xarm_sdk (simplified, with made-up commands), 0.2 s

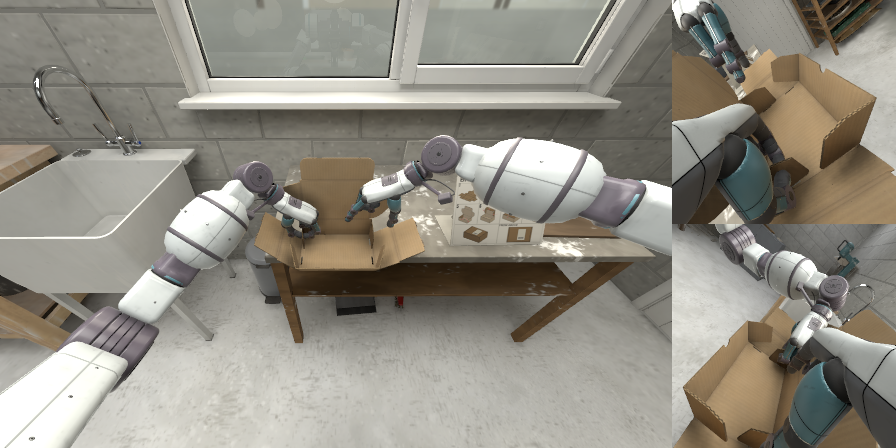R 734 -98 907, 14 14 -98, 3 99 14, 72, tips 22 -5 153, 21 121 155, 8 54 93. L 764 104 806, 11 0 -99, 1 100 0, 0, tips 25 -45 132, 28 -63 134, 9 -56 78. Base. Head 0 43. Camera 227 1 1361, 73 0 -68, 0 -100 0
right.set_servo_cartesian([734.0, -98.2, 906.7, 171.7, 7.6, 177.3])
right.set_gripper_position(513)
right.move_thumb(21.7, -4.7, 152.9)
right.move_index(21.1, 120.7, 154.8)
right.move_middle(8.5, 54.3, 92.9)
left.set_servo_cartesian([763.5, 104.2, 806.1, -179.9, 6.2, 179.6])
left.set_gripper_position(0)
left.move_thumb(25.4, -44.7, 132.5)
left.move_index(28.1, -63.5, 134.4)
left.move_middle(8.6, -55.9, 78.3)
base.move(0.0, 0.0, 0.0)
head.move(0.0, 43.0)

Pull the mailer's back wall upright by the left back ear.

right.set_servo_cartesian([709.5, -142.1, 922.6, 170.6, 4.4, 167.7])
right.set_gripper_position(512)
right.move_thumb(20.8, -5.3, 153.1)
right.move_index(21.1, 120.9, 154.8)
right.move_middle(8.5, 54.3, 93.0)
left.set_servo_cartesian([763.3, 104.2, 789.0, -180.1, 5.5, 179.3])
left.set_gripper_position(1)
left.move_thumb(27.3, -64.8, 122.6)
left.move_index(32.3, -46.1, 122.7)
left.move_middle(8.7, -55.9, 78.3)
